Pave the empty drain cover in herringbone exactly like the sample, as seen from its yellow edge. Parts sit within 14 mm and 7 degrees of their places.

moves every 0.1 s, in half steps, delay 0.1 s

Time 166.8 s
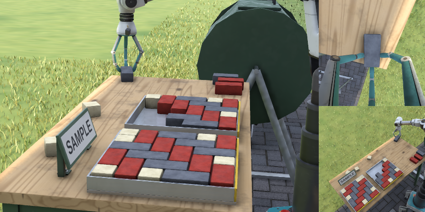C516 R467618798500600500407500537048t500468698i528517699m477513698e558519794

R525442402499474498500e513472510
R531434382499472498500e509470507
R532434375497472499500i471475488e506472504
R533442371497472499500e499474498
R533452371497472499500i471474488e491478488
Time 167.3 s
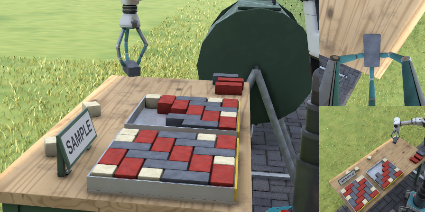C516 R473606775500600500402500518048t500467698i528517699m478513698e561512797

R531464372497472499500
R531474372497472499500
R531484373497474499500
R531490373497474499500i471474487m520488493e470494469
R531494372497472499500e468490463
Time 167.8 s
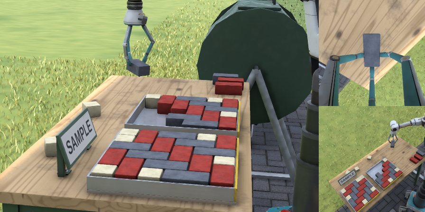C516 R479602748500600499400500498048t500467698i529516699m478513698e557510793

R531494372497472499500e464492458
R533494373497472499500i471474487m519488494e463494455
R531494373497472499500e464492452
R531494373497472499500
R531494372497472499500m517489494
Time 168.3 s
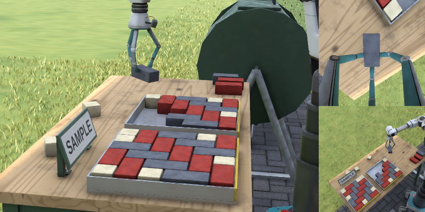C516 R485602721501600499403501477048t500467698i529516699m478513698e550507783

R531494373499472498500
R531496373499472498500e459496430
R530494374498472501500e460494427
R531494372497472499500t501524494i471474487m516489495e463494422
R531494373497472499500e462502420
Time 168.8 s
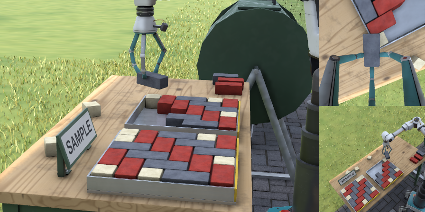C516 R491602694502600499410501457048t500467698i529516699m478513698e541506768

R531496373497472499500e464502415
R530494374497472499500t501525493i471473486m515490495
R531494373497472499500
R531492372497474499500t501524494m514490496
R531496373500474500500e479504399
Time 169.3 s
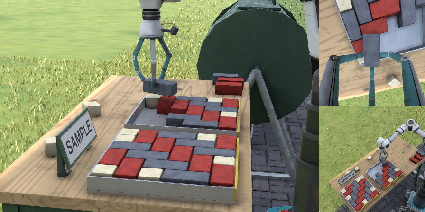C516 R497602667503600499420501440048t500467698i529515699m478513698e534506748

R529496379500472500500
R528498388500472500500
R525504406497474499500
R519510428497478499500t501524493m513491496
R512510454497484499500
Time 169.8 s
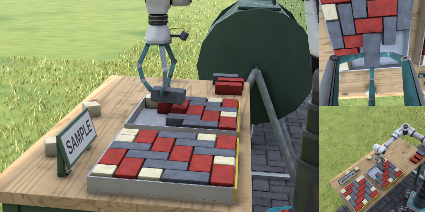C516 R502603645504600499433502425048t500466698i529515699m478513698e532508729

R509508473500490500500t501525494m512491497
R506504487t501525493i472472486
hold
R502498499t501525494m512492497
Rt501525494i473473487
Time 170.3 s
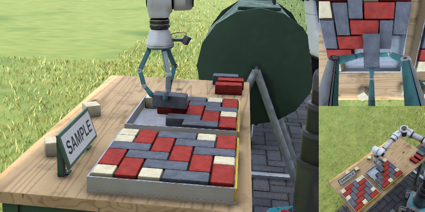C516 R503605641503600499437502423049t500466698i529515699m477512698e531510726

hold
Rt501525494i472472487m511492497
Rt501525494
Rt501525494
Rt501525494
Rt501525494
R502496499t501525494
Rt501525494
Rt501525494
Rt501525493i472472486
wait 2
R500502500500500496500
R496510500500502494500
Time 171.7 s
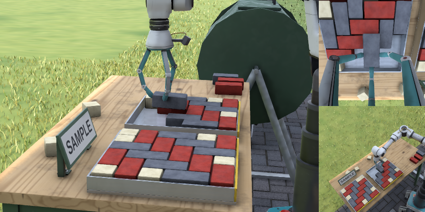C516 R502605642504600499437502423049t500466698i528515699m477512698e531510726

R494526500e497520486
R496538500e497520488
R502546499e497524486
R506544498e497530493
R506536498e498528494
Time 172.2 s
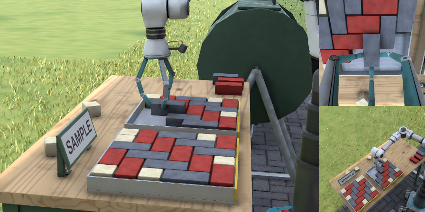C516 R502614642506600499436503423049t500466698i528515699m477512698e531515724

R506528500e498522494
R506516498
R506510498t501519496i478482492m508494498
R504504499t500506499i493493498m503498500
Rt500499500i501500500m499500500
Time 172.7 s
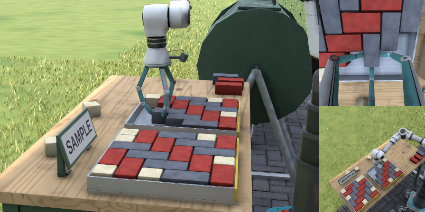C516 R502618641506600499436503423050t500466698i529516699m477512698e531517724

R498500501t500499500i501500500m499501500
R496498500t500498500i501500500m498501500
Rt500498500i501500500m498501500
Rt500494500i505502500m494504500
Rt500494501i506504500m490506501
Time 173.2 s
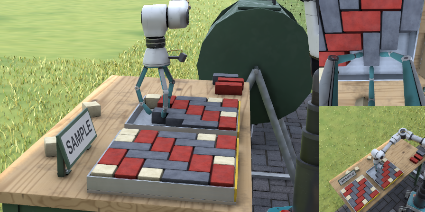C516 R501619642506600499436503423058t500461698i532517699m473514699e531518724

R502498499t500496501i504503500m491506501
Rt500500501
Rt500502500
hold
R502494499
R502486499m500501500
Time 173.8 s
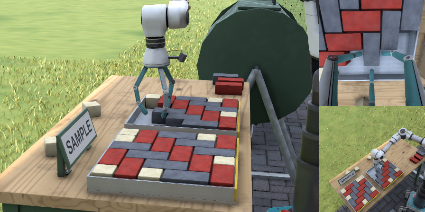C516 R501619642506600499436503423069t500459699i536520699m464520700e531518724

R502474499
R504458499
R504442499
R504428499
R502418499e503458503
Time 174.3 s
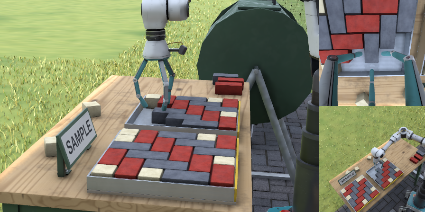C516 R501610642506600499436503423069t500459699i536520699m465521700e531514725

R501416497e504456500
R504424499
R504436499
R502450499
R502466499
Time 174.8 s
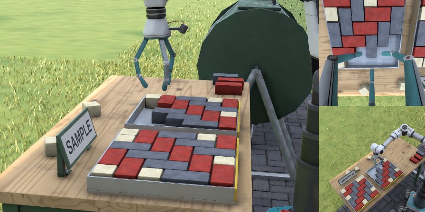C516 R501595642506600499436503423069t500459699i536520699m465521700e532505726

R501478497
hold
hold
R504498499
hold
hold
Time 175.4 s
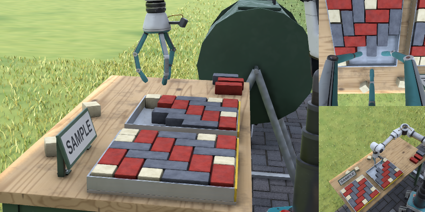C516 R501592642506600499436503423069t500459699i536520699m465521700e532504726

B501502499
B504509497
B509518495
B514529492
B518538490
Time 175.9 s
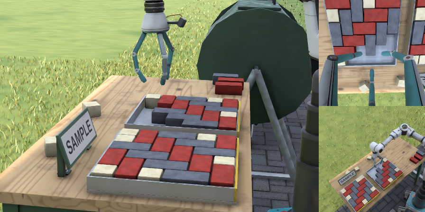C516 R499592638506600498435503424069t500459699i536520699m465521700e531504720

B522547487
B525553486
B528558484
B530561483
B531563482
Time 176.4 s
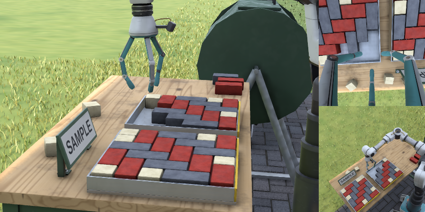C516 R489592615506600499431503427069t500459699i536520699m465521700e525504696

B532564482
B531564482
B530562483
B528558484
B526552485
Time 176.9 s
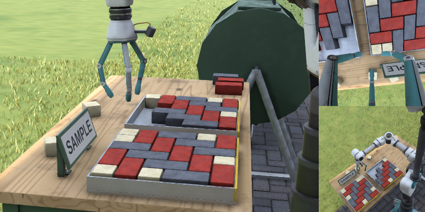C516 R476592590506600498427503432069t500459699i536520699m465521700e517504671

B522545487
B518537490
B514529492
B509519495
B504509497
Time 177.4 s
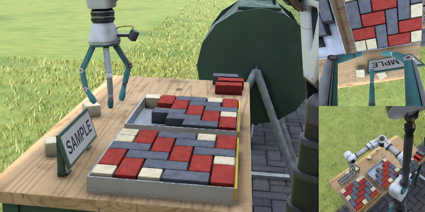C516 R467593577506600498425503435069t500459699i536520699m465521700e512504657

hold
R502496508500500500500
hold
hold
hold
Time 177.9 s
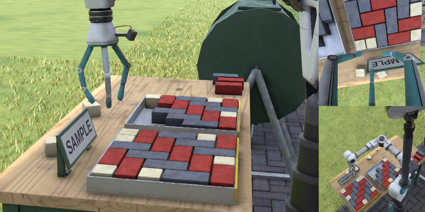C516 R467592578506600498424503435069t500459699i536520699m465521700e511504656

hold
R505498501 B500500500
R510500513
R522502540500498500500
R536504567t500502500i498500500m501499500
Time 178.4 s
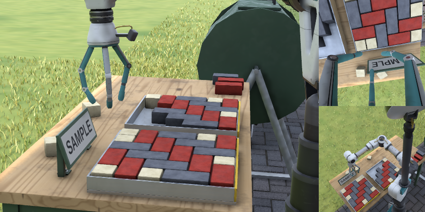C516 R468593580506600498425504434069t500459699i536520699m465521700e512504658

R548506595501498502500t500505499i494497499m506496499
R557508610501498502500t500501500i498499500m501499500e537494616
R561510620501496502500e547494621
R563510621i502501501e553496620
R563510621500496500500e560506618
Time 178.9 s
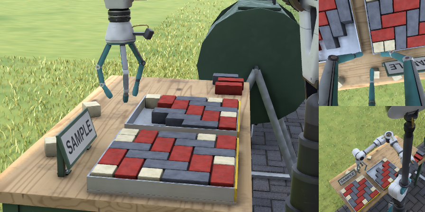C516 R479595603505600499426502433065t500461699i533519699m466519699e520503683

R561506620e566504614
R563508621502498499500
R563510621502498499500
R563512621502496499500
R562510619
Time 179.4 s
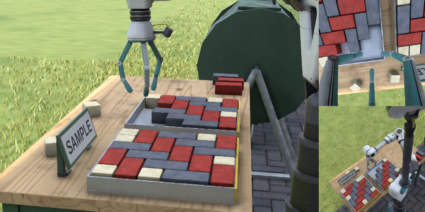C516 R492597629504600498427502431066t500460699i534520700m466520699e536505707

R562508619501496502500e604520596
R561508620e609524588
R562508622503498501500e619524585
R562508622503498501500
R562510619
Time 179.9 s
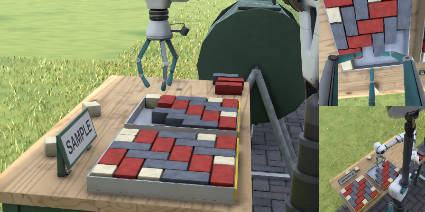C516 R504600656503600499429502430066t500460699i534520700m466520699e560510726

R562510619502496499500
R562510619502496499500
R562510622
R562510622501498502500
R562508622501496502500
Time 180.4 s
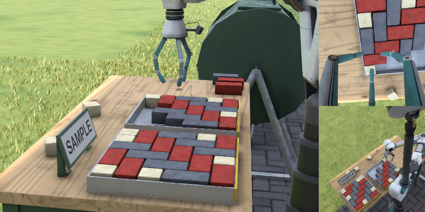C516 R517602682503600499430501428066t500460699i534520700m466520699e589521737

R562508622
R561508620503496501500e627546501
R561510620e618544494
R562508619503498501500e611546487
R563510621503498501500e606538483
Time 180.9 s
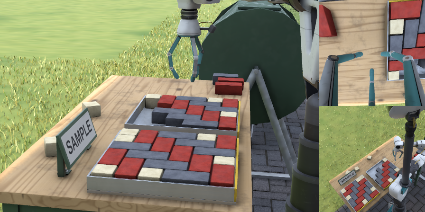C516 R530605708502600499432501427066t500460699i534520700m466520699e616530737

R562508622e595532480
R562510622503496501500e583526478
R561508620e571522478
R561508620501496502500e564520478
R561508620e558514479
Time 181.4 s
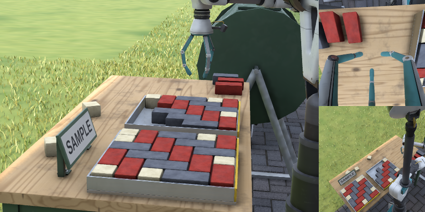C516 R543607734501600499434500425066t500460699i534520700m466520699e634536733

R562508622e545512482
R562508622503498501500e536506486
R563508621503496501500e526504489
R562508619e516504492
R559508614e511500496
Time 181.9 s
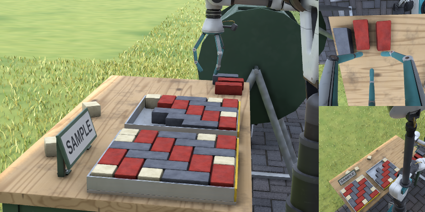C516 R556609761500600499436500424066t500460699i534520700m466520699e642538729

R552508606503498501500e503502498
R545508590
R535506570503498501500
R524506544
R513504522
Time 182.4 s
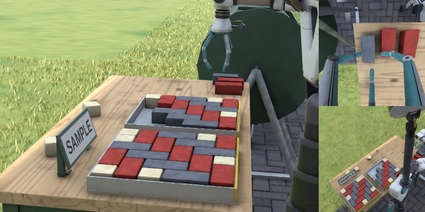C516 R565612779500600500437500423066t500460699i534520700m466520699e643538729

hold
R500498500500498500500
hold
R501498497
R501498497
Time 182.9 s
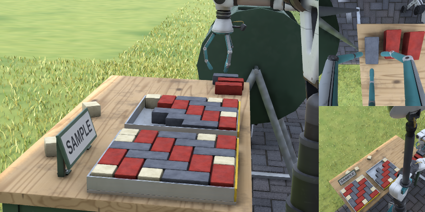C516 R565612781500600500437500422066t500460699i534520700m466520699e643538729

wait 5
R498496497
hold
hold
hold
hold
R499506498
R497516499
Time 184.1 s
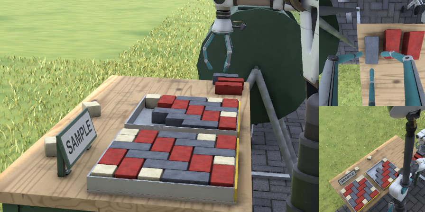C516 R565612781500600500437500422066t500460699i534520700m466520699e643538729

R497530499
R499536498e489510502
R499534498e491510501
R501524497t500503500i497499500m502499500
R501516497t500508500i492496500m507496500
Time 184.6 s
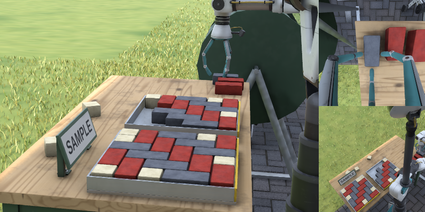C516 R564619781500600500437500422065t500461699i534519700m466519699e642539729

Rt500512500i489494500m510494500
R501502497t500503499i496497499m504498499
Rt500511497i485490495m513493496
Rt500521494i473482490m525486491
Rt500526493i468479488m530483489
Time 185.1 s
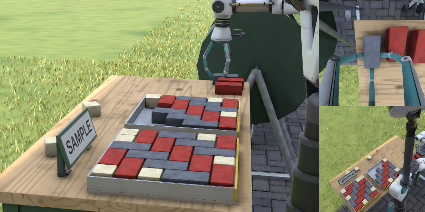C516 R564621781500600500437500422052t500467699i528518699m474515698e642539729

hold
Ri469478488m528484490
R501496497
hold
R501494497
R501492497
R501486497i470477488
R501482497
R501474497
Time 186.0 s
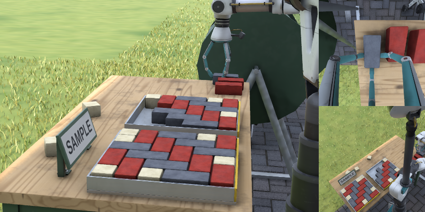C516 R564620781500600500437500422050t500468698i528518699m475514698e642539729

R501466497i469477488m525487492
R499454494
R496440489
R484434470i469476488e493494504
R472432449e493496504
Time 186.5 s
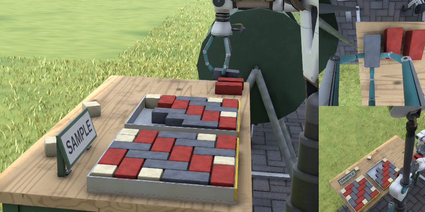C516 R564612780500600500437500422049t500468698i528517699m477514698e643537729

R455440422e487500506
R444450403i470475487m523487492e482496509
R437462391499500498500e474496511
R436474387e466496513
R436484387e464492514
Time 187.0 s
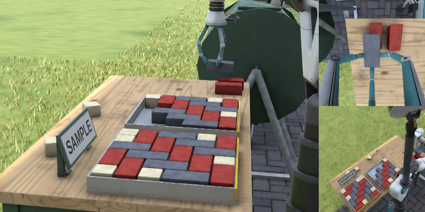C516 R553602763500600500437500422049t500467698i529517699m477514698e640537730

R436490387499500498500e456490517
R437496384e450488518
R435496385499500498500e444484520
R435496385e437484519
R436494387499500498500i469474487m522487493
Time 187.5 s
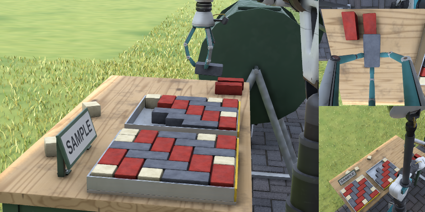C516 R539601739501600500437501422049t500467698i529517699m477514698e630534734

R436494387
R436494387
R436496387
R436494387t501526493i470475488m521487494
R436494387499500498500
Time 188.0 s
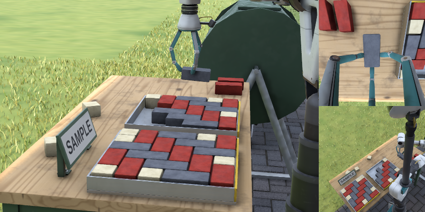C516 R525602715502600501437501422049t500467698i529516699m477514698e611528738

R436494387
R437494384t501526493i469474487m520487493
R437494384
R436494387e384464481
R436496387e383462472
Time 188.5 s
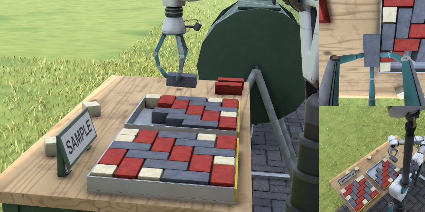C516 R511601691502600501437502422049t500467698i529516699m477514698e586520736

R436494387497500499500t501525493i470474487m519488494e382462466
R437494388
R439496392
R444498399
R456504415t501526493i469474487m518488494
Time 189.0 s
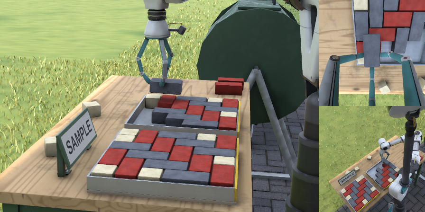C516 R497602668503600500437502422049t500467698i529516699m477514698e561513727

R465508435500500500500
R480510459
R488508477t501525493m517488494
R497504488
Re497490499
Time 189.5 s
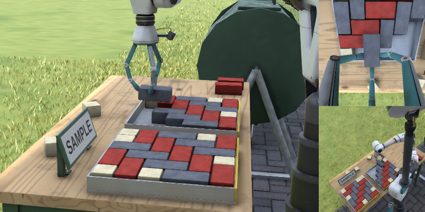C516 R491604657503600500437502422049t500467698i529516699m477514698e551513721

hold
R502494499499500498500t501525493i469473486m516489495
hold
hold
hold
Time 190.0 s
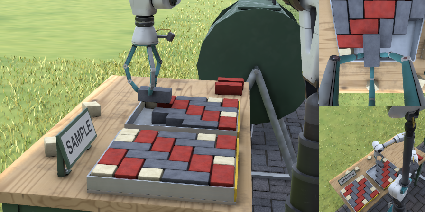C516 R491605657503600499437502422049t500467698i529516699m477513698e551512721

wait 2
Rt501525493m515489495
R505494497t501525493
Rt501525493m514490496
Rt501525493
Rt501525493
Rt501525493
Rt501525493i470472486
R502498499t501525493
R502504499501502497500t501525493
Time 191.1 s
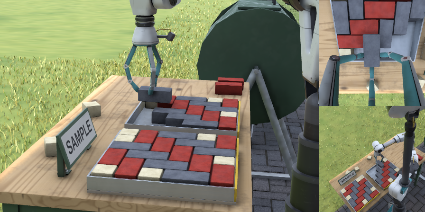C516 R491605657503600499437502422049t500467698i529516699m477513698e551512721

R503516501500504496500t501525493
R502528499t501525493
R502536499
R503540498
R503536498
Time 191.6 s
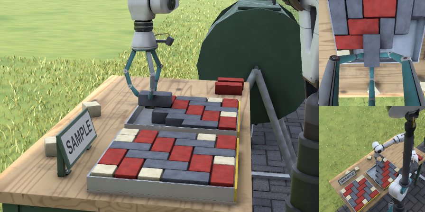C516 R491610657505600499436503423049t500467698i529516699m477513698e550514720

R503528498
R502518499
R502510499e496502498
R502506499t501513497i484485494m507495498e500496500
Rt500501500i500500501m500500501e500498500
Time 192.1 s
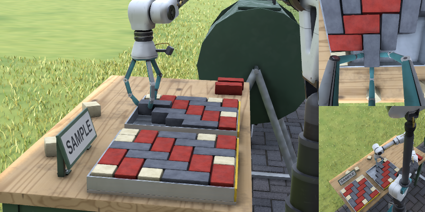C516 R491616657505600499436503423049t500467698i529516699m477513698e549516720

R501502497t500499500i500501500m499501501
R497500499t500499500i501501500m498501501
R497500499t500498500i502500499m496503500
Rt500497500i502501500m495503501
Rt500494500i505503500m486509501
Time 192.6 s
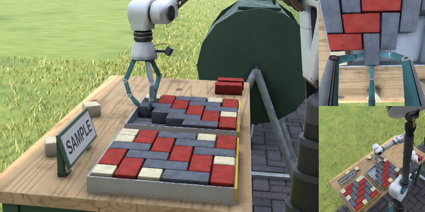C516 R490616657505600499436503423053t500465698i532517699m477513698e549516720

Rt500495501i504503500m484510502
Rm488507501
Rm498501500
R502494499m502499500
R502488499
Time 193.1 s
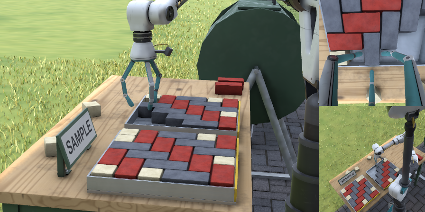C516 R491617657505600499436503423071t500459699i536520699m462522699e549516720

R505478504
R514468512
R529462532501500502500t500502500i498499500m502499500
R546460556501498502500t500507499i491495499m509495499
R562464579t500502500i498499500m502498500
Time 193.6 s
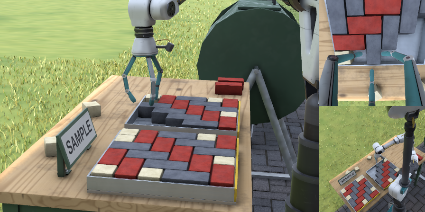C516 R493612660505600499436503423068t500460699i535520699m465521699e555515724

R573472594501498502500t500499500i501501500m499500500
R579482600
R581490603
R581496603
R581498603501500502500
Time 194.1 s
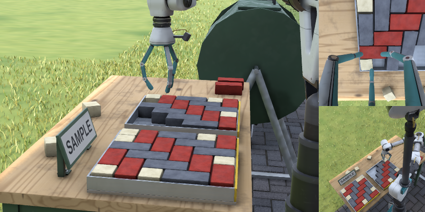C516 R508607681504600499437502423065t500461699i534520699m466519699e582520735

R581498603501498502500
R581498603
R581498603e632538502
R580498601e628540495
R580498601e621542488
